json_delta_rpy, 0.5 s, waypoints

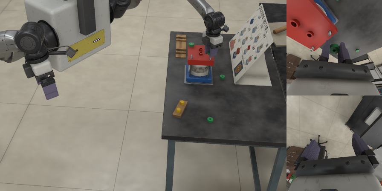R 334 -382 1310, 14 6 -99, 92 -37 10, 94. L 353 560 1002, 0 0 -100, 96 -29 0, 25. Base. Camera 1253 -976 2088, -52 60 -61, 75 66 0

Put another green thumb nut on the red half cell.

{"right": {"position": {"x": 0.0, "y": -0.1, "z": 0.0}}, "left": {"position": {"x": -10.8, "y": 24.3, "z": -17.3}, "rotation": {"roll": -0.1, "pitch": 0.0, "yaw": 4.7}, "grip": 0.18}, "base": {"forward": 0.0, "left": -0.1, "turn_left": 0.0}}
